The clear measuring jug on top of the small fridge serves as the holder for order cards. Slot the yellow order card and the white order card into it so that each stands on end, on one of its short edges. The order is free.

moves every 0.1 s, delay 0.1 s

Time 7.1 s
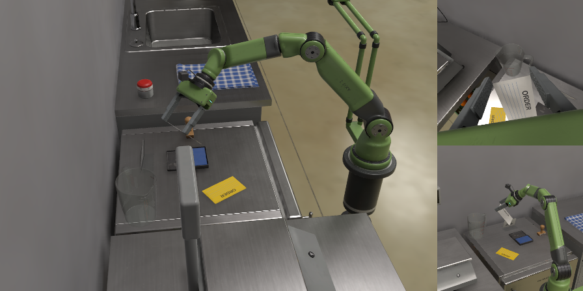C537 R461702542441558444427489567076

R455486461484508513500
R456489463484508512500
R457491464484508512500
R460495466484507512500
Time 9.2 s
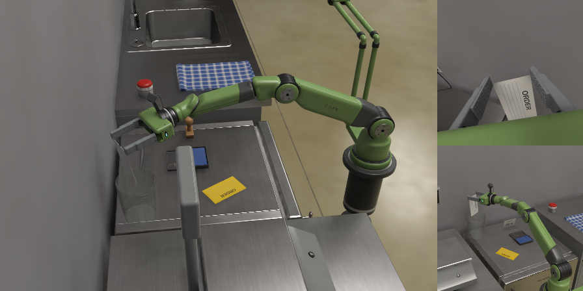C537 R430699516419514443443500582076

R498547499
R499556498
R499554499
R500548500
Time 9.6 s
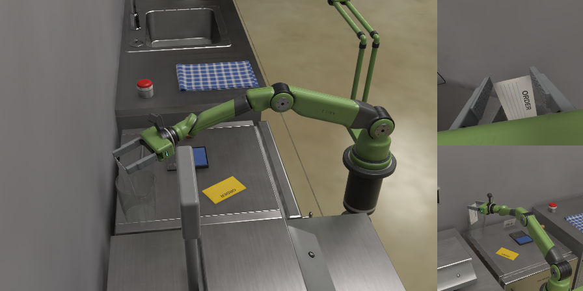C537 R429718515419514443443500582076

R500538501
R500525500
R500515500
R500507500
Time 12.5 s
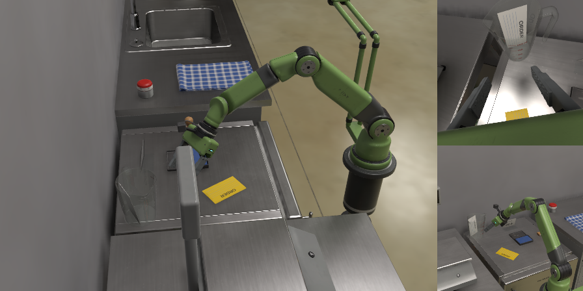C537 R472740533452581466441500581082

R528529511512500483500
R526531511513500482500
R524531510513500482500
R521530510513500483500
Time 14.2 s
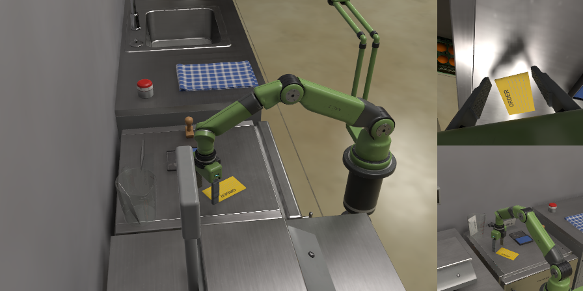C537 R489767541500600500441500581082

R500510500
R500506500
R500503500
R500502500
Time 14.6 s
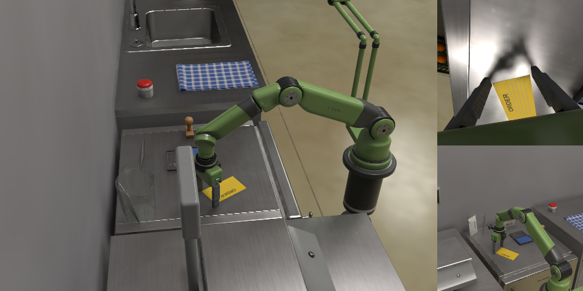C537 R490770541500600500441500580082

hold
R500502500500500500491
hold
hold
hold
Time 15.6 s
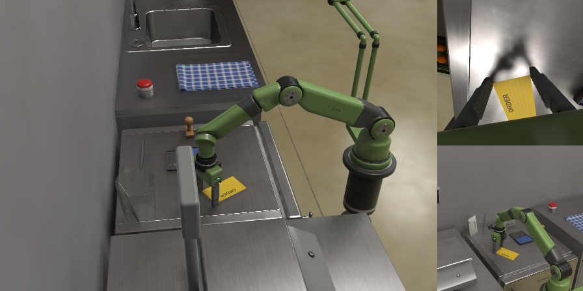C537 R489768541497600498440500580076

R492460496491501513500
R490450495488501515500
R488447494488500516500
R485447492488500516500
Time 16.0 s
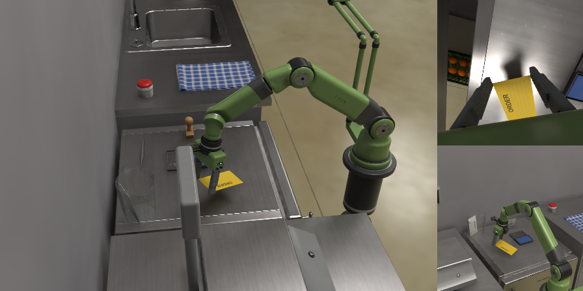C537 R485751539478596485441500581076

R483447492488500516500
R482447491488500517500
R480447491488500517500
R478448490488501517500
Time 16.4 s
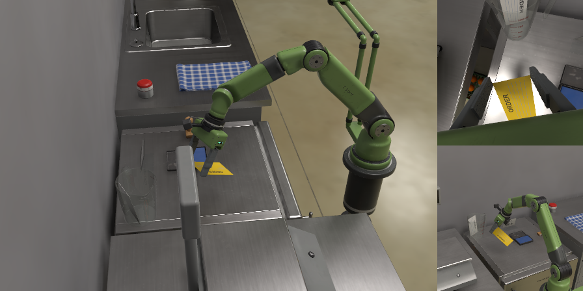C537 R479730535458586470441499581076

R475449489487500516500
R472450487487500517500
R469451487487500517500
R467454485488501517500
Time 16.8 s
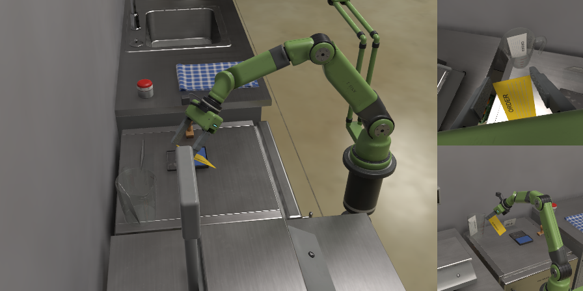C537 R468711531440568457442500581076

R463456485488501517500
R460463483488500517500
R456468482488500517500
R453477480487500517500
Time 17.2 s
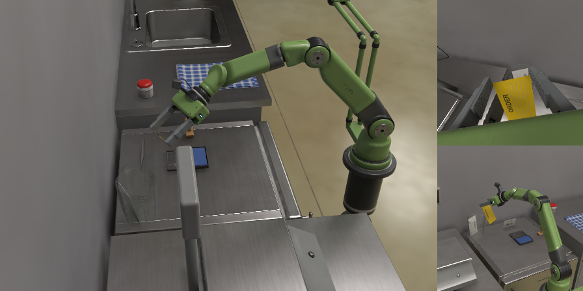C537 R453696525427546449442499582076

R452486480487500517500
R454498482488500516500
R460506485490501514500
R472509488492501511500
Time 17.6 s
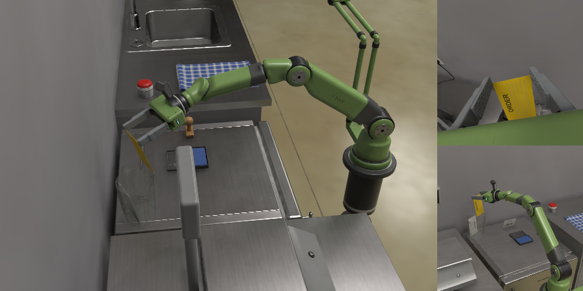C537 R435693518420521444442500582076

R483508492495500507500
R492505496497500504500
hold
hold
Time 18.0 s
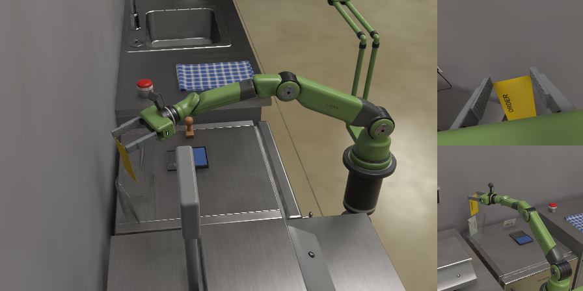C537 R431695516419513443443500582076

hold
R500508500
R500519500
R500536500
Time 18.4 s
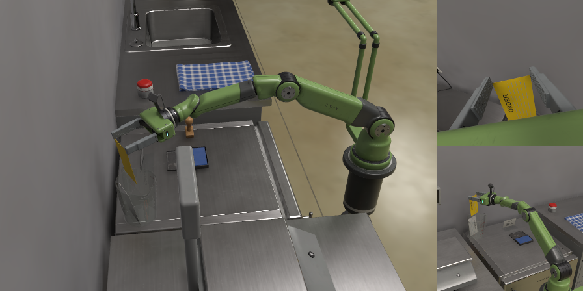C537 R431698516419513443443500582076

R500548500
R500555500
R500554500
R500547500
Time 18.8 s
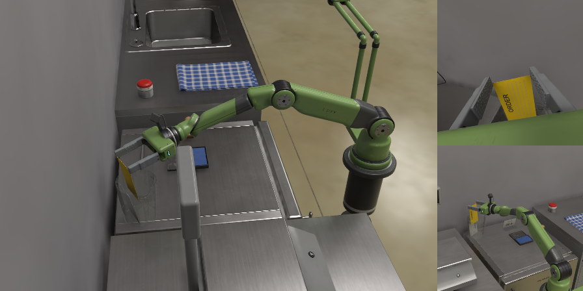C537 R431718516419513443443500582076

R501539500
R500525500
R500515500
R500507500
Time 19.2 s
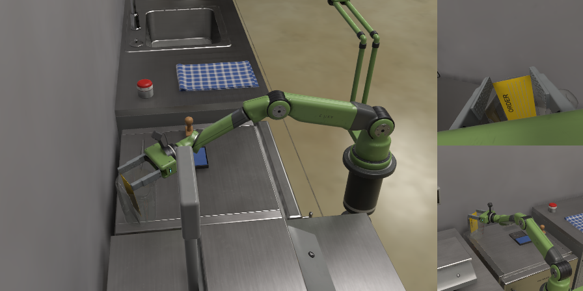C537 R431729516419513443443500582076

R500505500501500500506
R500502500
hold
hold
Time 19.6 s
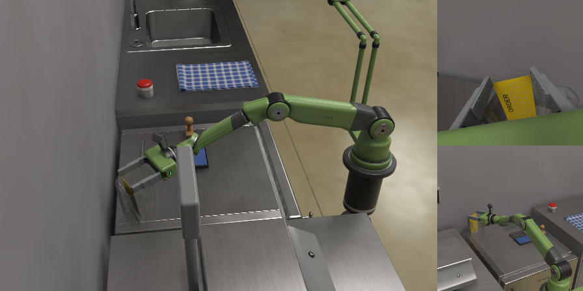C537 R431730516419513443443499582076

hold
hold
hold
hold
hold
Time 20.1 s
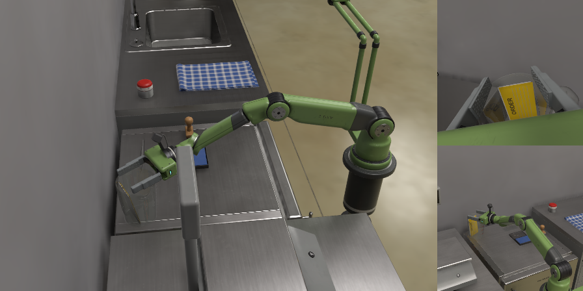C537 R431730516419513443443499582082

hold
R502494501
R506486504500500500523
R513474509
R520466515
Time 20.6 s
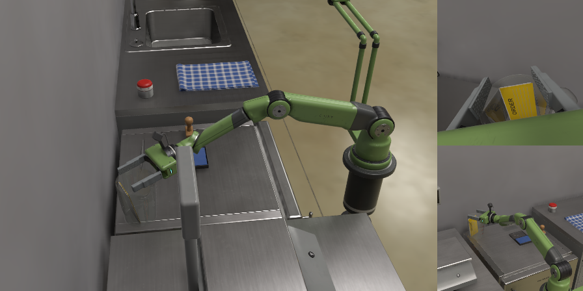C537 R432727517419513443443499582082

R526465519
R528471520
R524481517
R516489511
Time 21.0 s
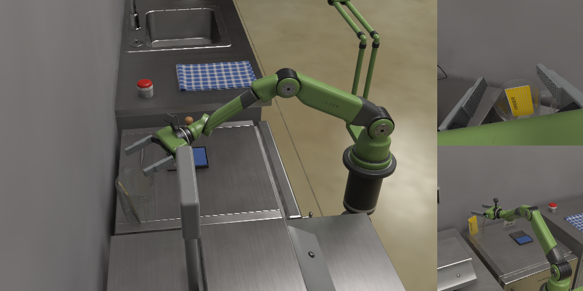C537 R442715524418513444443499582104

R508496506
hold
hold
hold
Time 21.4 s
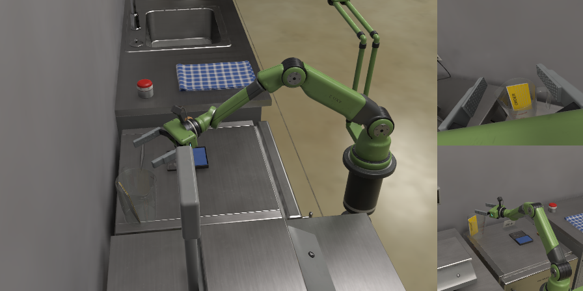C537 R445713526419513444443499582104

hold
hold
hold
hold
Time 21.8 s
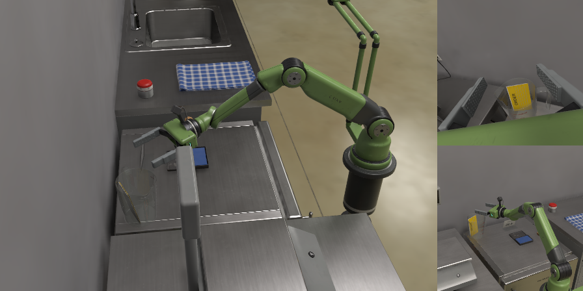C537 R445713526419513443443499582104

hold
hold
hold
hold
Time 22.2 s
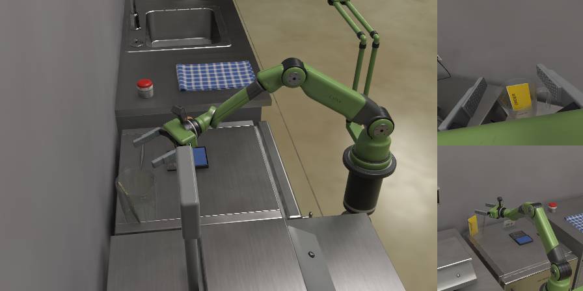C537 R445713526419513443443499582104

done
